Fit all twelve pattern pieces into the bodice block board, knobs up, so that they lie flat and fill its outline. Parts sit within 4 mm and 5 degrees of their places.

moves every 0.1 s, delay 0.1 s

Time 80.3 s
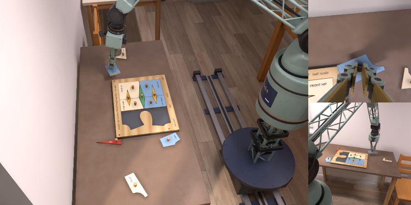C547 R446757562480598502505499600012e541588543

R535500461498480498500
R534500461498480497500
R534500461498480497500
R533500461499481498500
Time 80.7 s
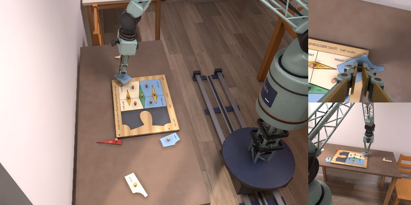C547 R459757547481598498478498598012e546579536

R534500461499480498500
R534500461499480498500
R534500461498480498500
R533501460498480498500
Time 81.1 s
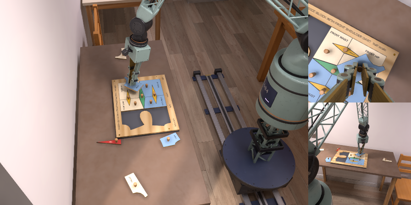C547 R476757528483598492447498585012e550572528

R534500460499480498500
R534500460499480498500
R533500460499480498500
R532500461498481498500
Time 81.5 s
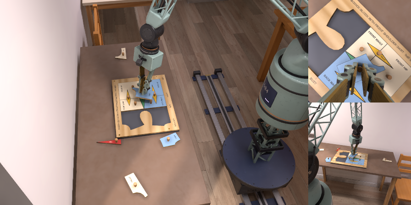C547 R492757511486598488424497565012e553567519

R531501463498482498500
R526502469498484498500
R519504475499488498500
R512507484499492498500
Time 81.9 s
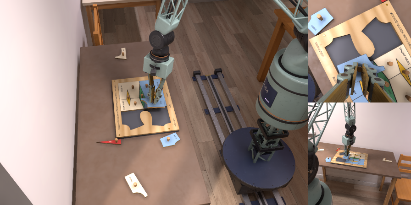C547 R504757497490598485411498545012e556564510

R505512491
R501515497498498499500
R500514499499499500500
R499510500
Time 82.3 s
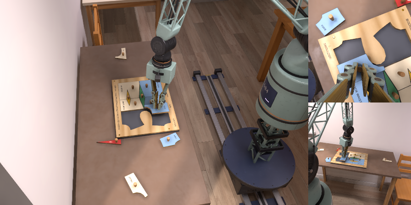C547 R509761491494599484407500536012e553567507

R499505500
R500503500
hold
hold
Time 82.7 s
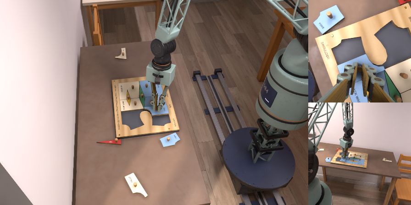C547 R509765491494598484406500535012e551569507

hold
hold
R499500499
R499501499
R500502500
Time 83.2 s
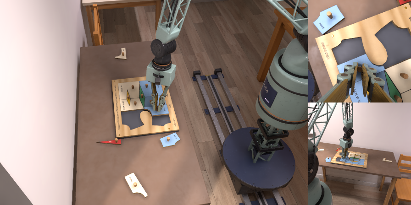C547 R509765490494598484406500535012e551570507

R500503500
R500503500
R500504500
R500504500
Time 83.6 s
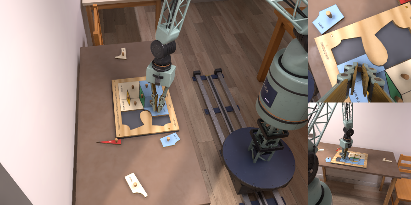C547 R509766490494598484406500535012e550571507

R500503500
R500502500
hold
hold
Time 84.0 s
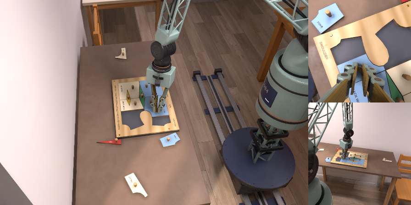C547 R509768490494598484406500535012e549572506

R500500500
hold
hold
R500500500500500500510
R500500500500500500509
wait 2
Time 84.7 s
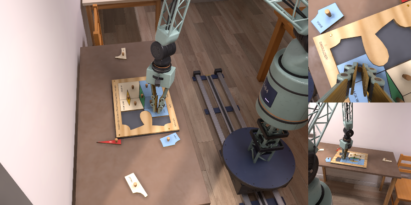C547 R509768490494598484406500535016e549572506

R500497500
R500491500
R500484500
R500479500
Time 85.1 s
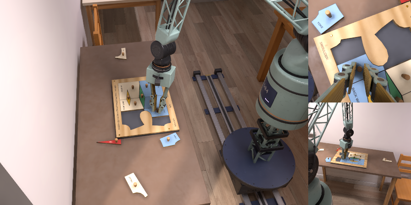C547 R509766490493598484406500535021e550570506

R502482497
R503489491501499499500
R505496481502498499500
R508499471503498499500
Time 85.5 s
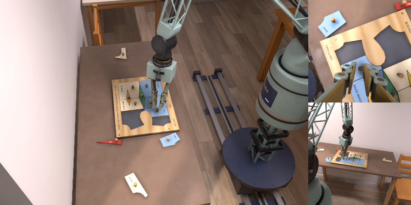C547 R509759489494598484406500535021e555565505

R512500461505497498500
R513500454506496498500
R514500450506496498500
R515500449505496498500
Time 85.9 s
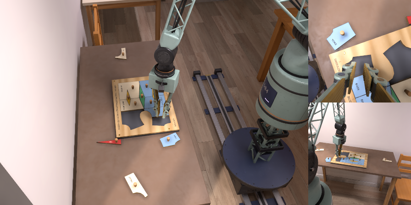C547 R514758473497599490405500530021e558564489

R514501452505496498500
R512501460504496498500
R509503470503497499500
R506509480
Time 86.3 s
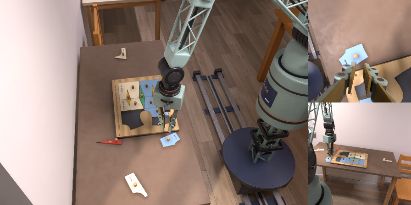C547 R520758452499600499403500524021e563565470

R503512489500499499500
R501511496
R500508499
R501506500
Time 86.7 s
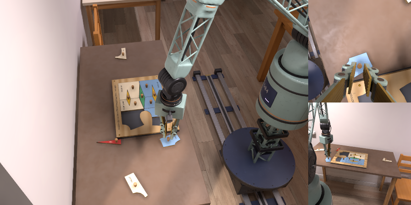C547 R521762446500600501403500522021e562569463

hold
hold
hold
R499505500500500500515
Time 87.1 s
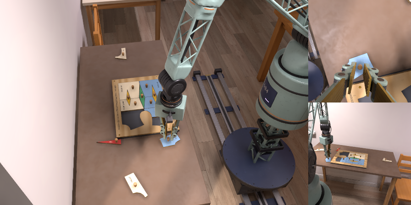C547 R522764446500600500403500522021e561570463

R500510500
R500514500
R500513500
R500510500
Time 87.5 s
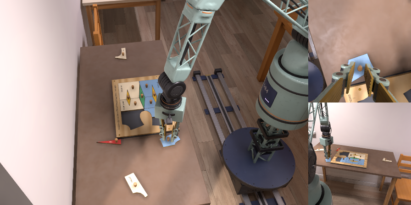C547 R522768446501600500403501523034e559573462

R500506500
R500502500
hold
hold
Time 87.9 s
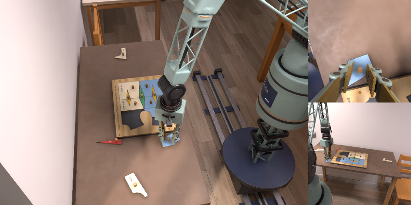C547 R522771446500600500403500523036e558575462

R500500500500500500471
hold
hold
hold
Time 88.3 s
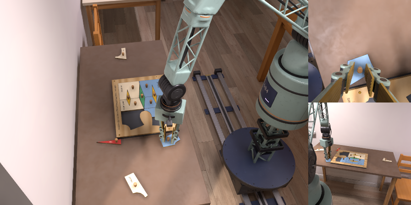C547 R522771446500600500403500522023e558575462

hold
hold
R500496500
R500489500
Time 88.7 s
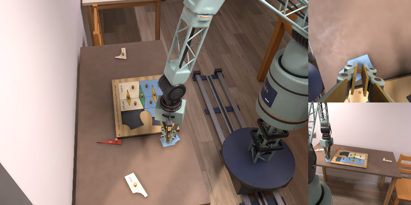C547 R522771446500600500403500522012e558575462

R500481500
R500474500
R498474504500501500500
R496480510500503499500
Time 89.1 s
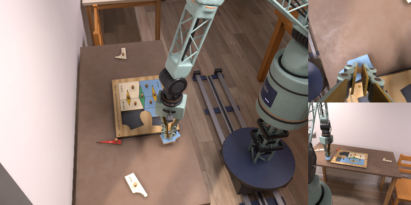C547 R522762446499600500403499523012e562569464

R492489519500506499500
R489496530500509499500
R485499539500512500500
R483500544501513500500
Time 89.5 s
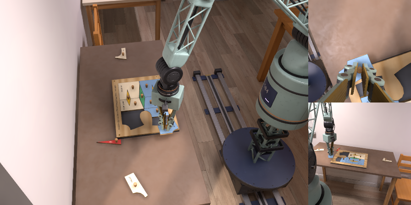C547 R518757457500600499406501533012e563565471

R485501541501512500500
R488503533501510500500
R492507522502507501500
R496512511502504501500
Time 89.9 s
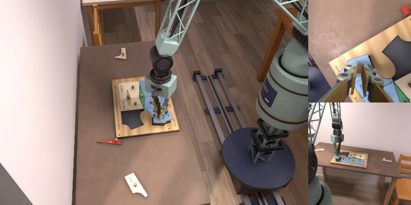C547 R511758473501600498413502549012e558565485

R499515504
R500515501
R501511500
R500507500
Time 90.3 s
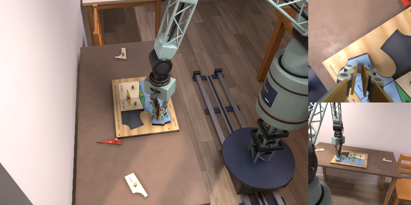C547 R511764475501600500414500551012e554570485

R500503500
hold
hold
hold
hold
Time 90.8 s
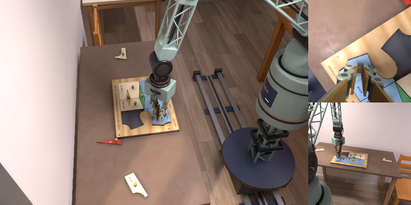C547 R511766475500600500414500551012e553571485

R500501500
R500503500
R500504500
R500504500
R500504500
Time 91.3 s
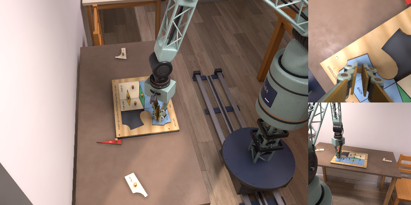C547 R511767475500600500414500551012e552572484

R500504500
R500503500
hold
R500501500
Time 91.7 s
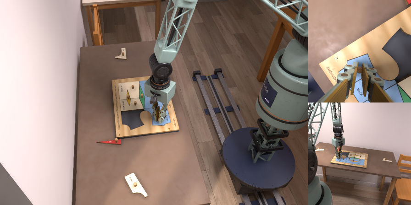C547 R511768475500600500414500551012e551573484

hold
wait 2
R500500500500500500510
R500500500500500500509
hold
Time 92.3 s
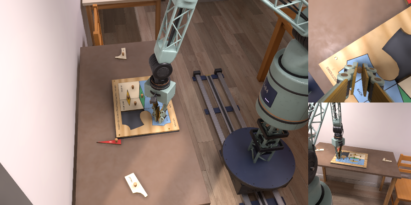C547 R511768475500600500414500551015e551573484

hold
R500496500
R500490500
R500484500
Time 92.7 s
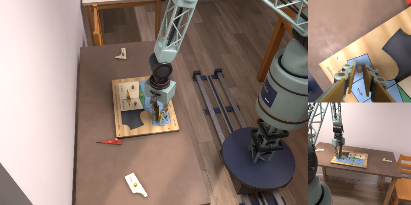C547 R511767475500600500414500551021e552573484

R500479500
R499481504500499500500
R496489510500498500500
R491497520500495499500
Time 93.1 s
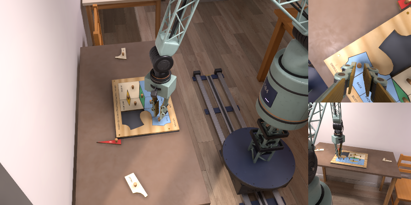C547 R511759476499600500413499550021e556567486

R487500530500492499500
R483500540500490500500
R481500546500488500500
R480500549501487500500
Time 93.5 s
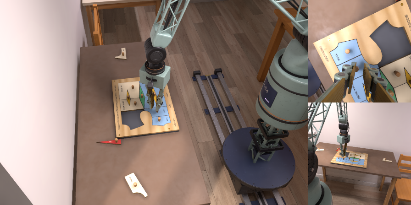C547 R505759488500600500408500540021e554567496

R479500550501487501500
R479500550501487501500
R479500550501487501500
R479501550501488501500
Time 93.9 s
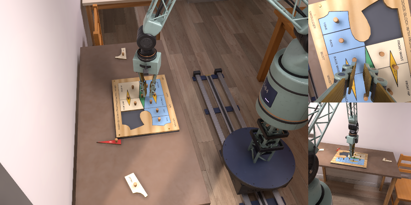C547 R495759512501600499402501518021e551570512

R479500550502488501500
R479500550502487501500
R479500550501487501500
R479501551501487501500
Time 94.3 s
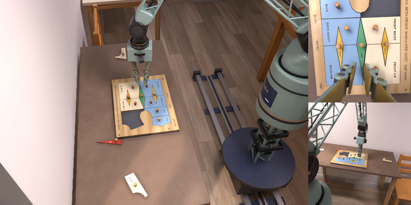C547 R486759534501600499400501499021e548574527

R479500550502487501500
R479500550502488501500
R479501550501488501500
R479501550501487502500
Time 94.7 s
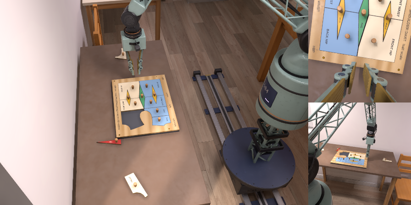C547 R477759556501600499402501479021e546580541

R479500550502487502500
R479500550502487502500
R478501550501487501500
R479501550501488501500
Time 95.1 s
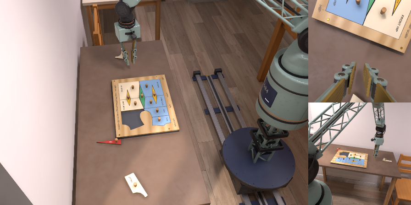C547 R467759579501600499409500459021e544587554

R479500550502488501500
R480500547502488502500
R481501543501489502500
R485504536501491502500
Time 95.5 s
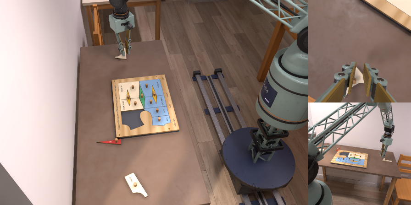C547 R458759600501600499418500443021e542598566

R489508526502493502500
R493510515502496502500
R497511506
R499509501
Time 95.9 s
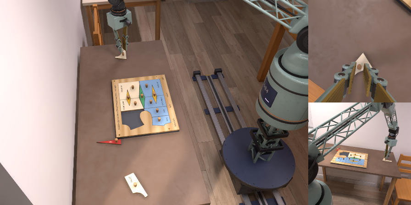C547 R454762610501600499423500436021e541607574

R500505499
R500502499501500500500
hold
hold
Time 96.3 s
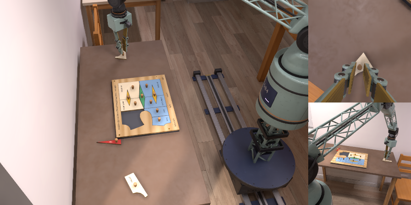C547 R454764610500600500423500436021e540608574

hold
R500505500500500500515
R500511500
R500515501
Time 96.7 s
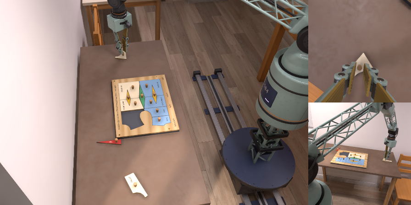C547 R454765610500600500423500436021e540608573

R500514500
R500509500
R500505500
hold
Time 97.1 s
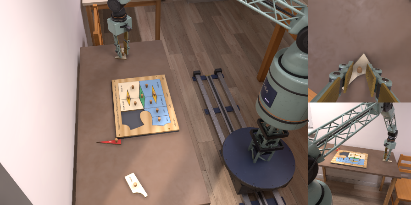C547 R454771610501600500423500436036e539612574

R500501500
hold
hold
R500501500500500500471
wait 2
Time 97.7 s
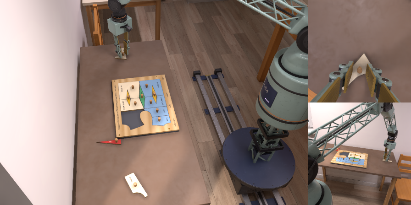C547 R454771610500600500423500436036e539612574

hold
R500500500
hold
hold
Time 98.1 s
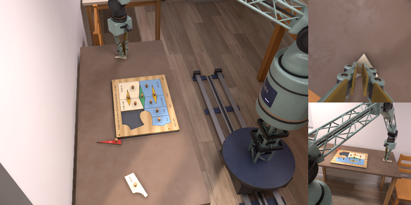C547 R454771610500600500423500436012e539613574

hold
R500496500
R500489500
R500479500
R500472500
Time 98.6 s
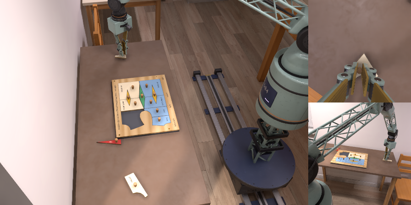C547 R454768610500600500423500436011e539611574

R501473495500503500500
R502481488500507499500
R505489478500513499500
R507496468500521499500
